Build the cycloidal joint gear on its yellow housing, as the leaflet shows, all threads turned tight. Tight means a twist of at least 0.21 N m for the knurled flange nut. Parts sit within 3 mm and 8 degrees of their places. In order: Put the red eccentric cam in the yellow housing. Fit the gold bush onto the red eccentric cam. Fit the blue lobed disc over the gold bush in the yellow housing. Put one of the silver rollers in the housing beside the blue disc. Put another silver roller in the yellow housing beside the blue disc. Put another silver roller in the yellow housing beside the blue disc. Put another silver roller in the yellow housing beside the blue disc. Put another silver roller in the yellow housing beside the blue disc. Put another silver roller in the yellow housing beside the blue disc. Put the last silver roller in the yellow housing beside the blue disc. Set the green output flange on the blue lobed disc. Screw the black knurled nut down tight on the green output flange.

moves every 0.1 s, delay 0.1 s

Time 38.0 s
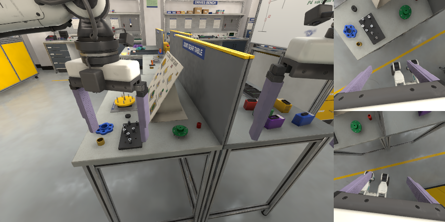C531 R562551300500600500597500476128e610498244 L472562318500600500597500476128e402507293 E514532

hold
R504500496500502500500
R510500490500506500500
R519500482500510500500
R528500474500515500500
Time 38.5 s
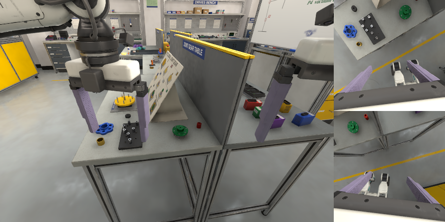C531 R567551296500600500595500468128e614499239 L472562318500600500597500476128e403507292 E514532

R533500470500518500500e523509465
R535500468500519500500e522511463
R535500467499519500500e521516463
R535500467499519500500e519519465
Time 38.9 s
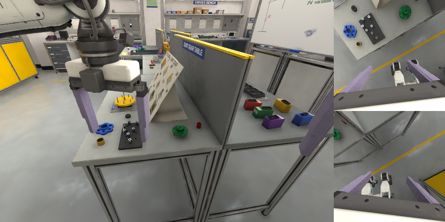C531 R582551282500600501582501443128e624504223 L472562318500600500597500476128e402507293 E514532

R534500467499519500500e517521466
R533500468499519499500
R529500474499516499500
R521500482499511500500
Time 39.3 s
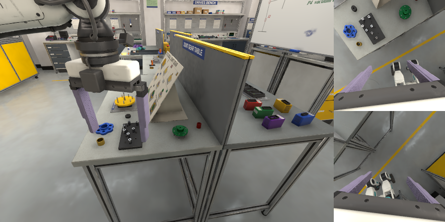C531 R596551269500600500563501423128e631515210 L472562318500600500597500476128e402507293 E514532

R512500490499506500500
R504500496500502499500
hold
hold
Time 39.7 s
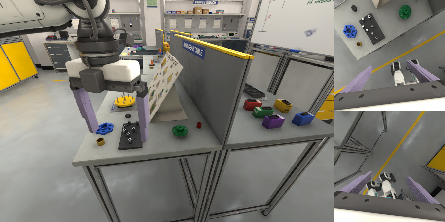C531 R599552266500600500559500419128e632517207 L472562318500600500597500476128e402507293 E514532

hold
B505500501
B517500503
B532500506
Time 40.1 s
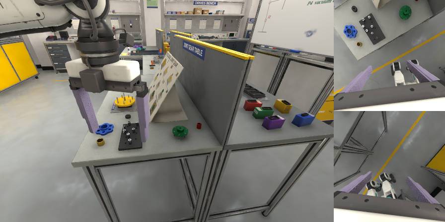C531 R599551266500600501559501419128e632517208 L472562319500600501597500476128e403507293 E514532

B545500509
B553501510
B556501511
B552500510
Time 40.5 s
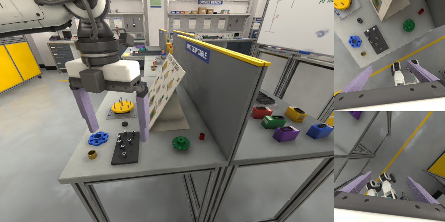C531 R599551266500600501559500419128e631517204 L472562318500600500597500476128e402507290 E514532

B543500508
B530500506
B515500503
hold
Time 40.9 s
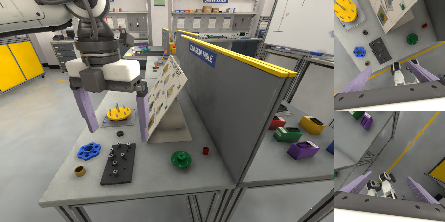C531 R599552266500600500559500419128e632517207 L472562318500600500597500476128e402506292 E514532

R500499498 B499500500
B500500500
B503500501
B505500501
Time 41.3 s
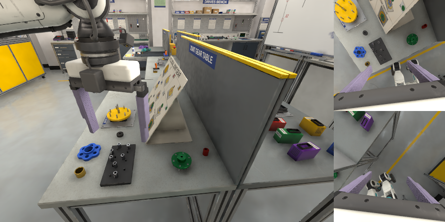C531 R599551266500600500559500419128e632517207 L472562318500600500597500476128e402507293 E514532

B505500501
B506500501
B507500501
B507500501
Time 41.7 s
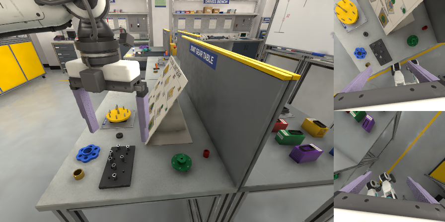C531 R599551266500600500559500419128e632517208 L472562318500600500597500476128e402507293 E514532

B508500501
B508500502
B509500502
B509500502
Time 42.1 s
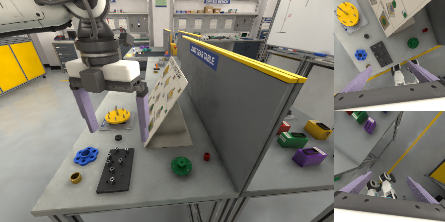C531 R599551266500600500559500419128e632517207 L472562318500600500597500476128e402507293 E514532

B510500502
B510500502
B511500502
B511500502
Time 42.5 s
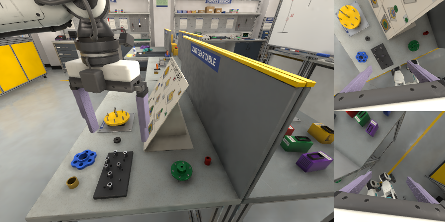C531 R599551266500600500559500419128e632517207 L472562318500600500597500476128e402507293 E514532

B510500502
B510500502
B511500502
B511500502
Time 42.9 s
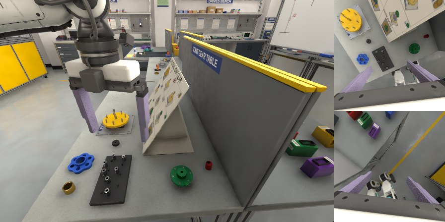C531 R599551266500600500559500419128e632517208 L472562318500600500597500476128e402507293 E514532

B510500502
B510500502
B509500502
B509500502
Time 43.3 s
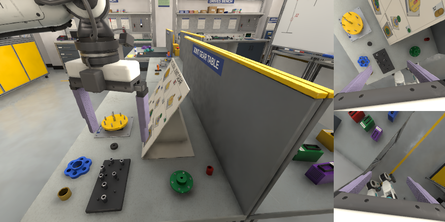C531 R599551266500600500559500419128e632517207 L472562318500600500597500476128e402507292 E514532

B508500501
B508500501
B507500501
B507500502
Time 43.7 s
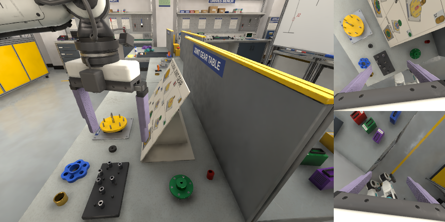C531 R599551266500600500559500419128e632517207 L472562318500600500597500476128e402507292 E514532

B506501501
B505500501
B504500501
B503500501
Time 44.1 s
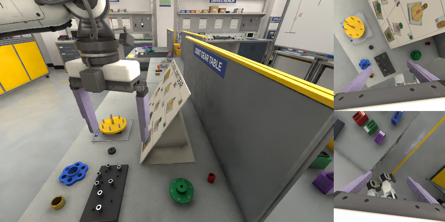C531 R599551266500600500559500419128e632517207 L472562318500600500597500476128e402507293 E514532

B502500500
hold
hold
hold
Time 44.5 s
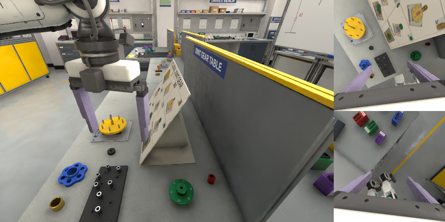C531 R599551266500600500559500419128e632517208 L472562318500600500597500476128e402507293 E514532

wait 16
E500503
E502520
E505545
E507565
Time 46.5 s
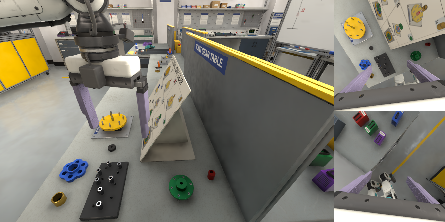C535 R599550266500600500559500419128e632516207 L473560319500600500597500476128e403505294 E514536

E507565
E504546
hold
hold
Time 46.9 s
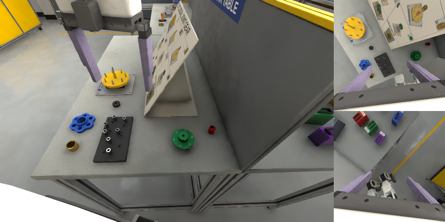C548 R600545265500600500557500418128e631511206 L475555321500600500596500473128e404500298 E515549

hold
hold
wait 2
L503503496499494500460
L506506492498487500460
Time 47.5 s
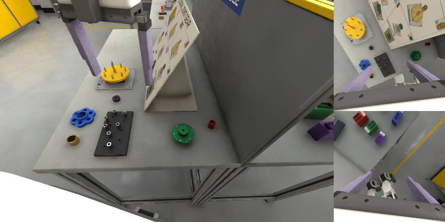C549 R600545265500600500557500418128e631511206 L475555321500600500597500475128e405500298 E515549

L510509487496480501460
L513512483495473500500
L515514480494470499460e506495500
L516515480494469499460e505495499
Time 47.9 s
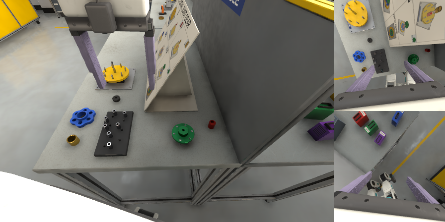C549 R600545265500600500557500418128e631511206 L480560315501600494600500509089e407498299 E515549

L517514480494468498460e503497499
L517514480494468497460e500498499
L517514481495468496465e498498498
L517514481495468496500e497498497
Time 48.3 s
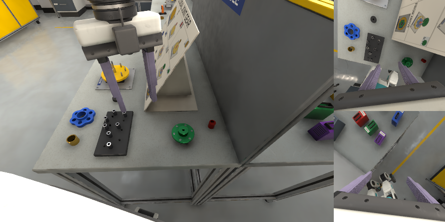C549 R600545266500600500557500418128e631511206 L487566306508599487584500554043e408497298 E515549

L518513481495468495500e496498495
L518513483496468495500e496496494
L520513485497468495500e499494495
L522513488497468494500e504491495
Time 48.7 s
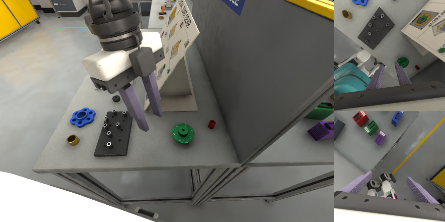C549 R600545265500600500557500418128e631511206 L495572298521597488549500587041e408495296 E515549

L526514494498468494500
L530513500499468494500
L537512508500468494500
L542511517500469493500e547474495
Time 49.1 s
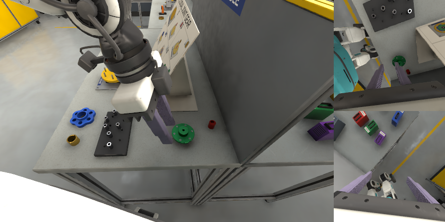C549 R600545266500600500557500418128e631511206 L507579297532595499503500600041e418487295 E515549

L545510524501472494500
L546508529501475495500
L545507531502477495500
L542508530502479496500
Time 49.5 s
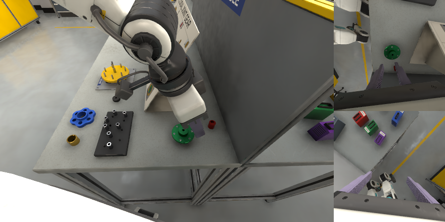C549 R600545266500600500557500418128e631511206 L527583307537592514463500593041e443479292 E515549

L531511522502486497500
L518513514502493498500
L507508508501497499500
hold
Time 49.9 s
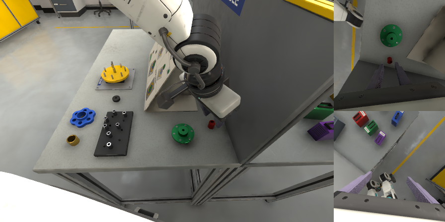C549 R600545265500600500557500418128e631511206 L538588315536590523447500585041e456480291 E515549

hold
hold
hold
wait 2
L501506501
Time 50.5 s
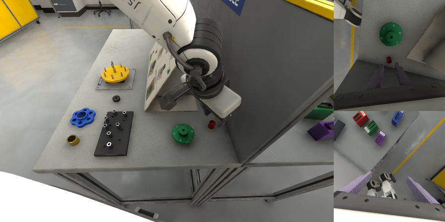C549 R600545265500600500557500418128e631511206 L538588315537590523447500585041e456479291 E515549

L502512502
L501514501
L500513500
L500512500
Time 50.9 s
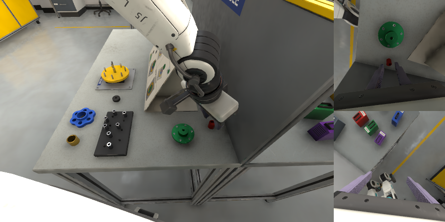C549 R600545265500600500557500418128e631511206 L539593316536590523447500585041e460481291 E515549

L500510500
L500505500
hold
L500500500
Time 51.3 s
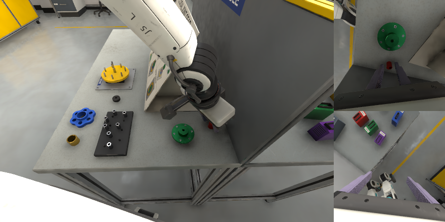C549 R600545265500600500557500418128e631511206 L539596316537590523447500585041e463481290 E515549

hold
hold
hold
L500500500500500500460
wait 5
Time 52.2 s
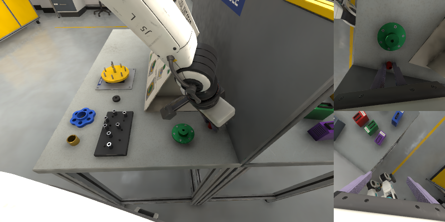C549 R600545265500600500557500418128e631511206 L539596316537590523447500585020e463481290 E515549

hold
hold
L500494500
L500484500
L495474497
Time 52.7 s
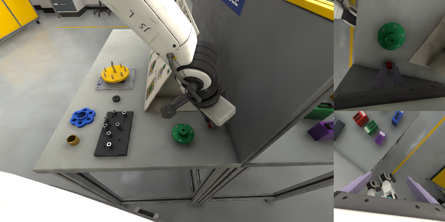C549 R600545265500600500557500418128e631511206 L539593316536590523447500585020e460481291 E515549

L486465493
L473465487
L460473481500501500500e446491491
L452480478e433504501
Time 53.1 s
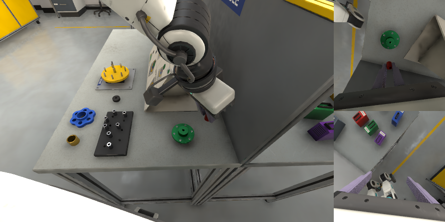C549 R600545266500600500557500418128e631511206 L527579311537590523447500585020e441475287 E515549

L448483479499501500500e424520509
L447485488499501501500e422532509
L445487501e424541502
L447489516500501501500
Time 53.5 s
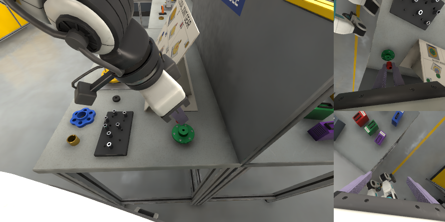C549 R600545265500600500557500418128e631511206 L505571306538590523448500586020e408487289 E515549

L453492530e445545495
L459496541e460542497
L463499547e473533496
L465499549e482524495
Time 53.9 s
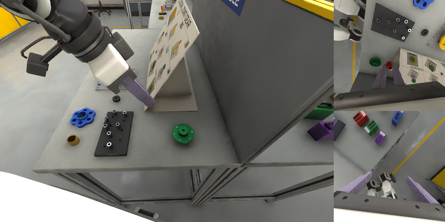C549 R600545265500600500557500418128e631511206 L486569321538590522449500586020e388505286 E515549

L466499550e488518497
L466499551e494513500
L466499551500500501500e497509502
L467499550e500507504
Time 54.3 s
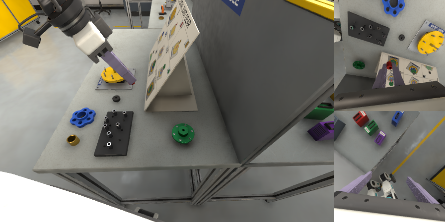C549 R600545265500600500557500418128e631511206 L472568343538590521450501586020e384512286 E515549

L467499549e503504506
L467498549
L467498549
L468500548
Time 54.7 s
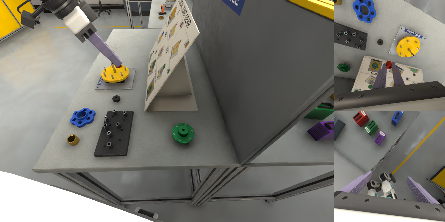C549 R600545266500600500557500418128e631511206 L457567365538590521450501586019e387513290 E515549

L469503546
L477509535
L489517517
L498516505
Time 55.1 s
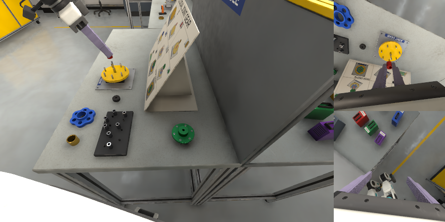C549 R600545265500600500557500418128e631511206 L447571379538590521450501586019e392515296 E515549

L500508500
hold
L500500500
hold
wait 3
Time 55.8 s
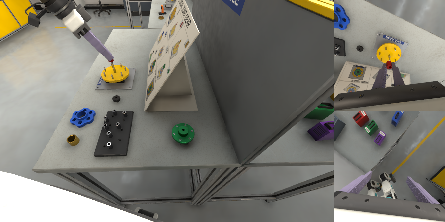C549 R600545265500600500557500418128e631511206 L447573379537590522449500586019e391516296 E515549

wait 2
L500500500500505500500
L500500500500509500500
L501501500500513500500e507499506
L501501500500514500500
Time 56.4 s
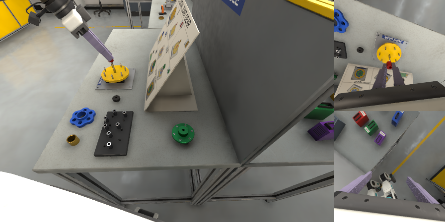C549 R600545265500600500557500418128e631511206 L447574379540590517460500592019e393516298 E515549

L500506500500511500500
L500513500500508500500
L499518501
L500519501
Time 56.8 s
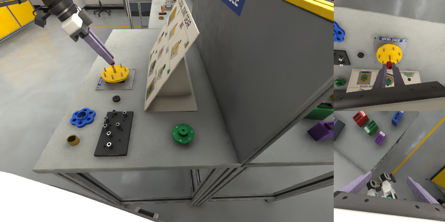C549 R600545265500600500557500418128e631511206 L447579379542590512472500596019e395519300 E515549

L500515500
L500509500
L500505500
hold
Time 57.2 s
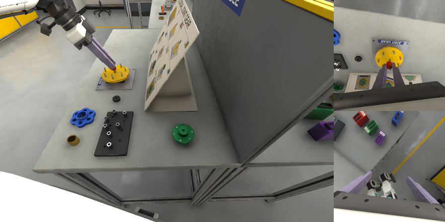C549 R600545266500600500557500418128e631511206 L447583379542590512472500596019e394520300 E515549

L500500500
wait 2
L500506500
L500511500
L500511500
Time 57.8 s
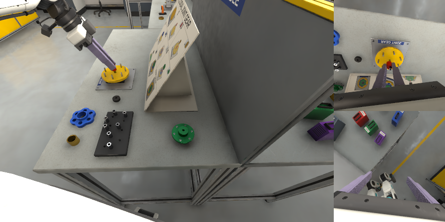C549 R600545266500600500557500418128e631511206 L447585379541590512472500596019e394521300 E515549

L500508500
L500505500
hold
hold
